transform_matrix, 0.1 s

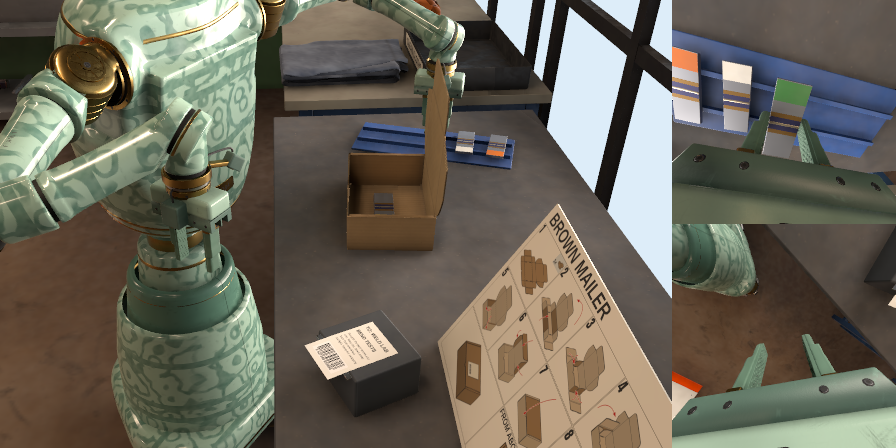R 350 -300 161, 0 -1 -100, 100 0 0, 50. L 388 517 65, 0 -1 -100, -96 -28 0, 40. Base. Camera 972 -937 794, -43 72 -55, 86 51 0
right matrix: 0.000 1.000 0.004 0.350 1.000 0.000 -0.013 -0.300 -0.013 0.004 -1.000 0.161; gripper: 0.050
left matrix: 0.279 -0.960 -0.003 0.388 -0.960 -0.279 -0.007 0.517 0.006 0.005 -1.000 0.065; gripper: 0.040
base: 0.000 0.000 0.000

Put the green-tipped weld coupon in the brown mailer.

right matrix: 0.000 1.000 0.005 0.349 1.000 0.000 -0.013 -0.300 -0.013 0.005 -1.000 0.161
left matrix: 0.314 -0.949 0.000 0.373 -0.949 -0.314 -0.007 0.501 0.006 0.002 -1.000 0.111; gripper: 0.029
